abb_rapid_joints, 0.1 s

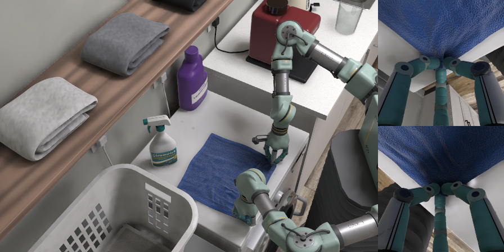R joints -66 141 35 132 -121 43 13, 375 -180 866, 7 21 -98, -33 -92 -22, 4, tips 0 -11 146, 9 4 145, -9 3 146. L joints 84 21 -97 92 -125 97 -87, 507 68 865, 0 0 -100, -64 -77 0, 6, tips 0 12 145, 10 -5 144, -8 -5 144. Torso joints 366. Camera 677 857 2325, 1 -65 -76, -100 2 -4
T_ROB_R: MoveAbsJ [-66.2,141.2,35.1,131.9,-120.8,42.7,12.7], vmax, fine, tool0;
T_ROB_R: g_MoveTo 4.5;
T_ROB_R: Set_thumb [0.0,-10.8,146.0];
T_ROB_R: Set_index [9.2,4.2,145.2];
T_ROB_R: Set_middle [-9.2,3.3,145.6];
T_ROB_L: MoveAbsJ [84.2,21.1,-97.2,92.2,-125.4,96.8,-87.5], vmax, fine, tool0;
T_ROB_L: g_MoveTo 6.2;
T_ROB_L: Set_thumb [0.0,12.5,145.3];
T_ROB_L: Set_index [9.9,-5.0,144.4];
T_ROB_L: Set_middle [-8.4,-4.8,144.1];
Set_torso [365.8];

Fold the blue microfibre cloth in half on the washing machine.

T_ROB_R: MoveAbsJ [-64.1,141.8,34.8,132.3,-117.6,43.2,11.1], vmax, fine, tool0;
T_ROB_R: g_MoveTo 0.0;
T_ROB_R: Set_thumb [0.0,1.4,139.4];
T_ROB_R: Set_index [-5.4,-3.5,136.4];
T_ROB_R: Set_middle [6.6,-3.5,135.8];
T_ROB_L: MoveAbsJ [85.3,21.3,-97.2,92.8,-125.0,97.6,-87.6], vmax, fine, tool0;
T_ROB_L: g_MoveTo 0.0;
T_ROB_L: Set_thumb [0.0,1.1,139.7];
T_ROB_L: Set_index [-4.1,2.0,136.3];
T_ROB_L: Set_middle [3.4,1.9,136.4];
